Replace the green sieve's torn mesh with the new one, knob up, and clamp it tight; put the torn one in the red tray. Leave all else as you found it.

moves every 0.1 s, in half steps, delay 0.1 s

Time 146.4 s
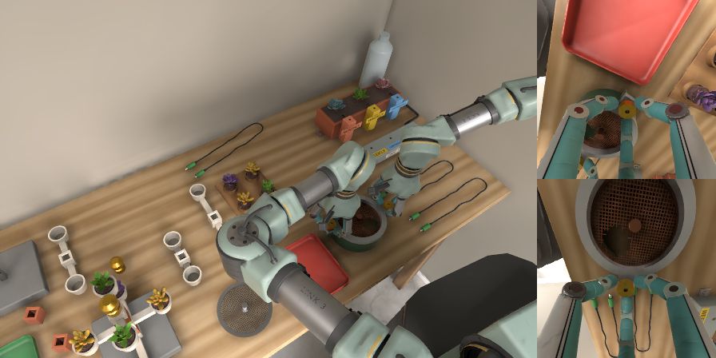C553 R585711389500600500513500599028t500477647i519510646m481511646e647622396 L545711373499600500401499513031t500523647i519488647m478488647e495653325

R502496498502636502500i502501500m499500500 L502498498500636500500
R502498498500636500500i501501500 L502496498500636500500i501500500
R502498498500636500500 L502496498500636500500
R502498498500638500500m499500500 L502496498500636500500
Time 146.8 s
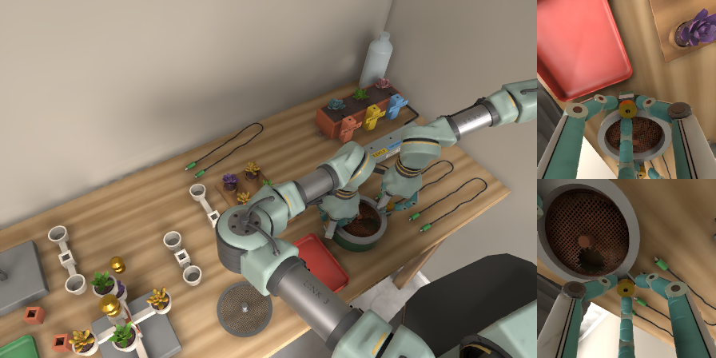C553 R585711389500600500582500558030t500476647i520511646m480511646e649624396 L545711373500600500442500582032t500524647i520488647m479488647e494646326

R500496498502636502500 L502498498500636500500
R502498498500636502500 L502498498500636500500
R502498498500636502500 L500496498500636500500
R502498498500636500500 L500496498500636500500
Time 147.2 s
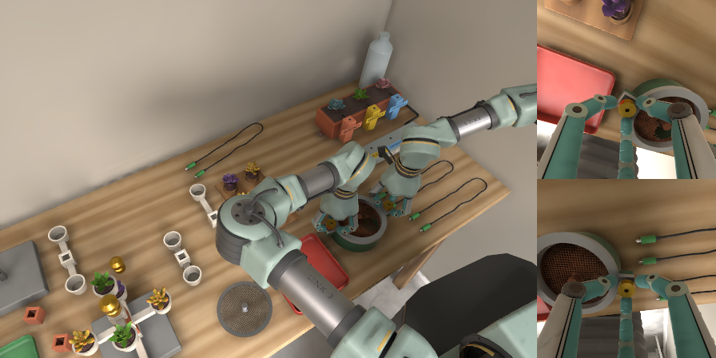C553 R585711389500600501598500479031t500476647i520511646m480511646e650629397 L545711373500600500521500598032t500524647i521488647m479488647e494639326

R502498498500636500500 L500498500500636500500
R502498498500638500500 L502498500500636500500
R502498498500638502500 L502498498500636500500
R502498498500638500500 L502496498500636502500
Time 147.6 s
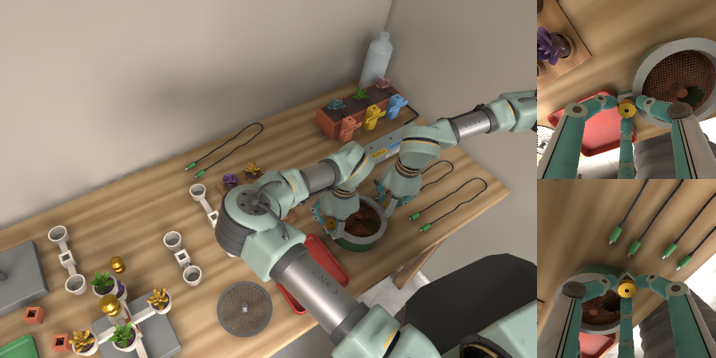C553 R585711389500600500551500414031t500476647i520511646m480511646e652634397 L545711373500600500586500552032t500524647i521488647m479488647e495634327

R502496498500636500500 L502496498500636502500
R500498498500636500500 L502498498500636500500
R500498498502636500500 L500498498500636500500
R500498498502636500500 L500498498500636500500
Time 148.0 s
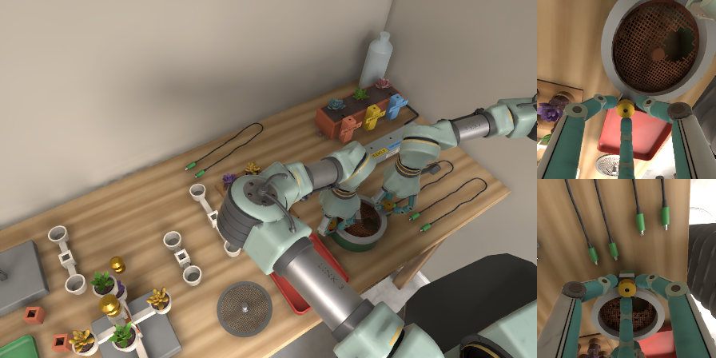C553 R585711389500600500472500404031t500476647i520511646m480511646e653640398 L545711373500600500596500473032t500524647i521488647m479488647e497629328

R502498498500636500500 L502496498500636500500
R502496498500636502500 L502496498498636500500
R502498498500630502500 L502498498498630500500
R502498498500590500500 L500498498500592500500
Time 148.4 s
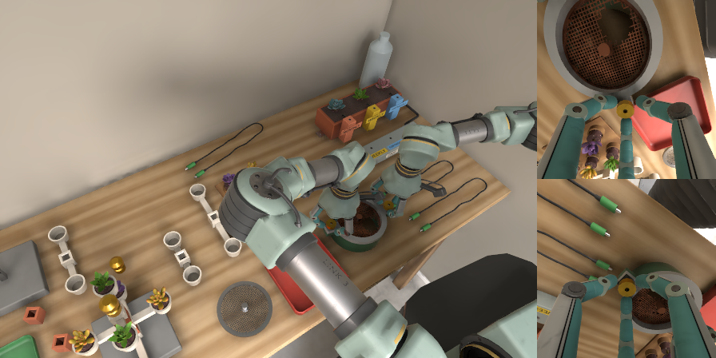C553 R585711389500600500410500456031t500476647i520511646m480511646e654646397 L545711373500600500545500411032t500524647i521488647m479488647e498625329

R502498498500546500500
hold
L502496498
hold
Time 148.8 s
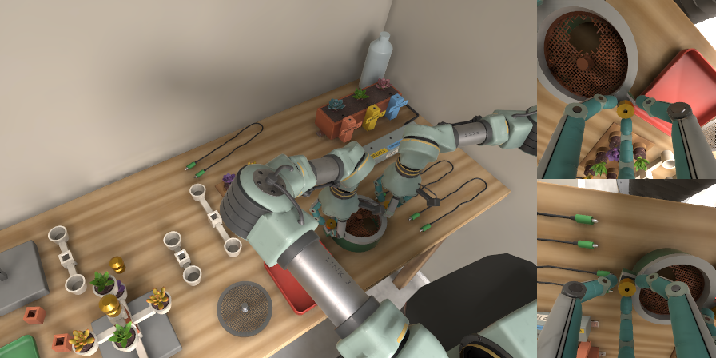C553 R585711389500600500401500484031t500476647i520511646m480511646e654650397 L545711373500600500517500401032t500524647i521488647m479488647e499623329

R500498498500500500500
hold
hold
L502498500
hold
R502496498
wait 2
Rt500506499i496498500m504498500 Lt500494500i495503500m504503500
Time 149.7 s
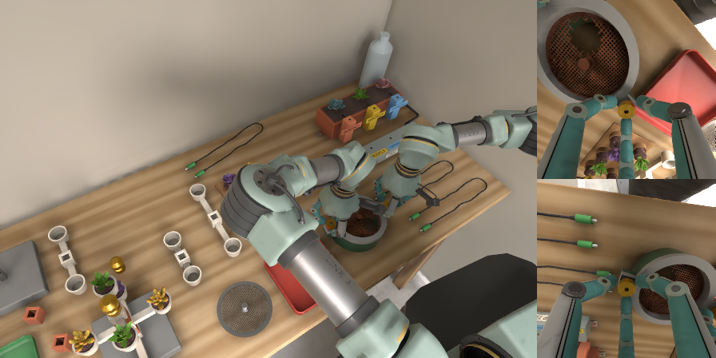C553 R585711389500600500401500484031t500476647i520511646m480511646e654650397 L546711373500600500517500401032t500524647i521488647m479488647e499623329

R502498498500498500500 L502498498500498502500
R502498498500496500500 L502498498500496502500t500494500m504503500
R502498498500492500500t500499500i496498500m504498500 L502498498500492500500t500494500i495503500m501500500
R500498498500484500500t500499500i501500500m504498500 L502496498500486500500t500499500i495503500
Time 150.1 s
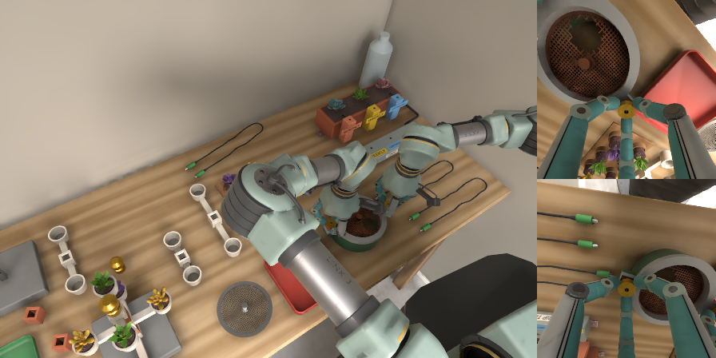C553 R585711389500600500401500483023t500481646i518510647m483510646e654650397 L546711373499600500519500402023t500519647i517490647m482490647e499623329

R500498498500474500500i501500500m504498500 L502498498500476500500t500496498i495503497m506504497
R500498498500456500500t500505498i494497497m505497497 L502498498500456500500t500492496i490506494m512508494
R500498498500434500500t500509497i488494495m510495495 L502498498500434500500t500490495i488506493m514509493
R501498496500406500500t500507497i492495496m506497496 L502496498500406500500
